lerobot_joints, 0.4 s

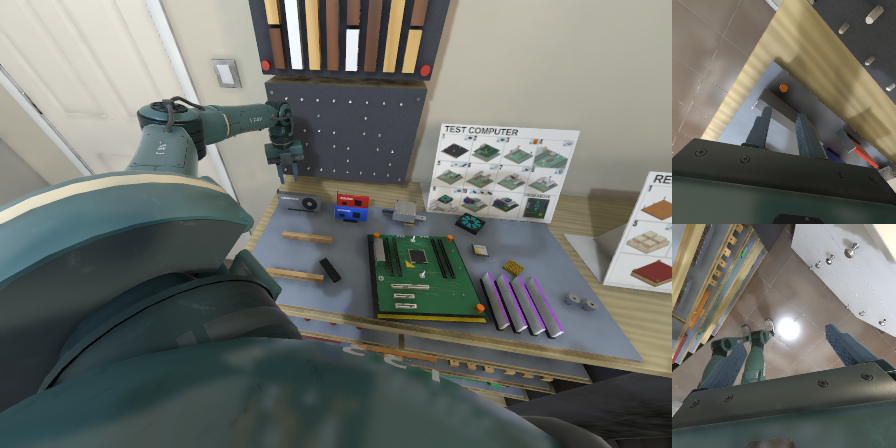R joints 109 83 -104 118 -86 93 -145, 362 -380 217, 0 0 -100, 0 -100 0, 110. L joints 92 74 -106 56 -81 79 -137, 422 639 126, 0 -1 -100, 89 -45 0, 34. Torso joints 437. Base. Head 46 44. Camera 86 59 549, 50 51 -70, 72 -69 0
{"right_j1.pos": 109.0, "right_j2.pos": 83.2, "right_j3.pos": -103.9, "right_j4.pos": 118.0, "right_j5.pos": -85.7, "right_j6.pos": 93.3, "right_j7.pos": -145.3, "right_grip.pos": 100, "left_j1.pos": 92.0, "left_j2.pos": 74.5, "left_j3.pos": -106.1, "left_j4.pos": 55.8, "left_j5.pos": -81.2, "left_j6.pos": 78.8, "left_j7.pos": -136.7, "left_grip.pos": 31, "t1.pos": 437.4, "forward.pos": 0.0, "left.pos": 0.0, "turn_left.pos": 0.0, "pan.pos": 46.1, "tilt.pos": 44.4}

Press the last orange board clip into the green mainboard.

{"right_j1.pos": 109.0, "right_j2.pos": 83.2, "right_j3.pos": -103.9, "right_j4.pos": 118.0, "right_j5.pos": -85.7, "right_j6.pos": 93.3, "right_j7.pos": -145.4, "right_grip.pos": 100, "left_j1.pos": 87.2, "left_j2.pos": 71.4, "left_j3.pos": -106.0, "left_j4.pos": 48.5, "left_j5.pos": -77.9, "left_j6.pos": 75.6, "left_j7.pos": -144.8, "left_grip.pos": 31, "t1.pos": 437.0, "forward.pos": 0.1, "left.pos": -0.1, "turn_left.pos": 0.0, "pan.pos": 46.0, "tilt.pos": 44.4}
